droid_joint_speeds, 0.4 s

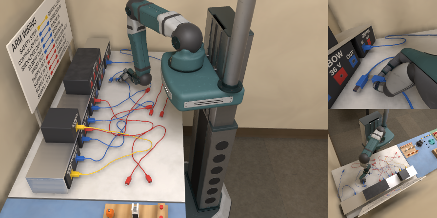R joints 64 84 108 -74 67, 313 -444 813, 75 -30 -59, -37 -93 0, 3, tips 16 34 123, 16 60 125, 7 44 66. Torso joints 797. Base. Camera 347 963 1814, -15 -73 -66, -98 19 1

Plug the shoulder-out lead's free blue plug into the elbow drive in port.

[-0.01, -0.20, 0.30, -0.10, 0.00, 1.00, 0.000, 0.000, 0.000, 0.000, 0.000, 0.000, 0.000, 0.000, -0.002, 0.000, 0.000, 0.000, 0.000]
